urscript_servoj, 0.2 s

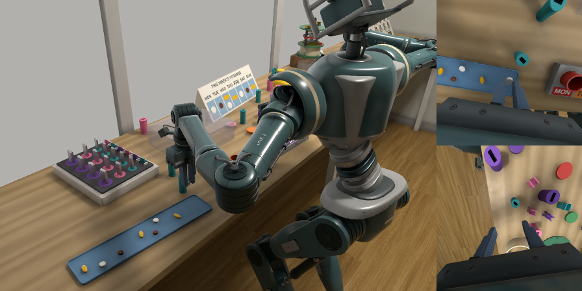R joints 82 97 -71 126 -83 98 -81, 300 -415 152, 0 -1 -100, 94 34 0, 54. L joints 109 120 -108 137 -98 96 21, 212 434 76, 1 0 -100, 5 -100 0, 15. Torso joints 313. Base. Camera -516 896 685, 68 -54 -50, -62 -79 0
servoj([1.4257, 1.7002, -1.2465, 2.1908, -1.4572, 1.7062, -1.4178]) # right
rq_move(130) # right
servoj([1.9110, 2.0979, -1.8926, 2.3889, -1.7060, 1.6693, 0.3581]) # left
rq_move(220) # left
set_torso([0.313])
set_base([0.000, 0.000, 0.0000])

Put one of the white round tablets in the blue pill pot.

servoj([1.4266, 1.6958, -1.2452, 2.1825, -1.4495, 1.7130, -1.4205]) # right
servoj([1.9460, 1.9332, -1.8639, 2.4335, -1.6047, 1.7031, 0.5385]) # left
rq_move(233) # left
set_torso([0.312])
set_base([0.000, 0.000, 0.0002])
